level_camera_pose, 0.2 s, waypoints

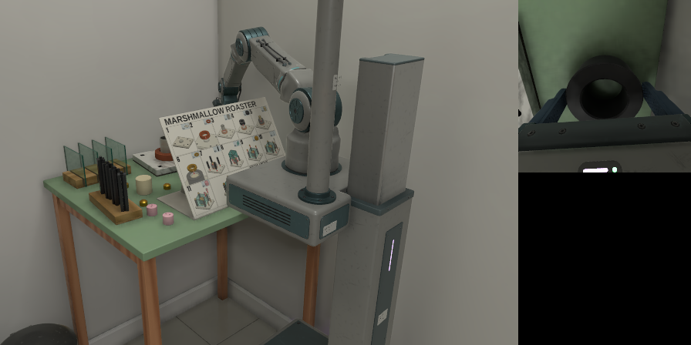R -110 584 1799, 0 100 0, 70 0 71, 110. Base. Camera 617, 1 37 93, 100 -2 0
R472646700500600500570500571110 B500500500

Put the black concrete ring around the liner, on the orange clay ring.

R472647700500600500570500571110
